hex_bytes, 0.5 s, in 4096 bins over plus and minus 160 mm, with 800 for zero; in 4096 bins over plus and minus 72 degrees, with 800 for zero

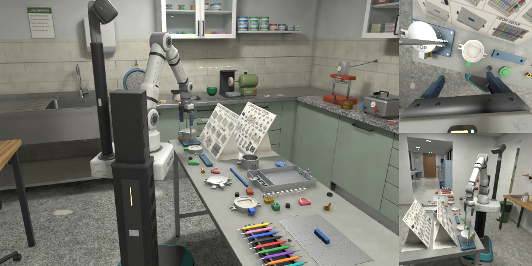R -84 514 1868, 0 100 1, 58 1 -81, 100. Base. Camera 713, 0 30 95, 100 0 0

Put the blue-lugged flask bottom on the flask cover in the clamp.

610EC38DB7FF7FF6A116F800800800
